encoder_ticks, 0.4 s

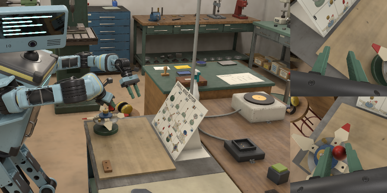R joints 130 22 -109 116 -115 40 55, 467 62 187, 38 57 -73, 83 -56 0, 28. L joints 97 56 -72 96 -89 59 -14, 598 247 166, 41 -48 -77, -76 -64 0, 35. Torso joints 450. Base. Camera 610 -1607 933, 2 92 -38, 100 -1 3
3523,2298,811,3367,741,2507,2668,28,3153,2687,1231,3140,1040,2715,1892,35,450,0,0,2048

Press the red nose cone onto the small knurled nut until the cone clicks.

3512,2240,839,3380,713,2534,2717,0,3152,2687,1231,3140,1040,2715,1892,35,450,0,0,2048
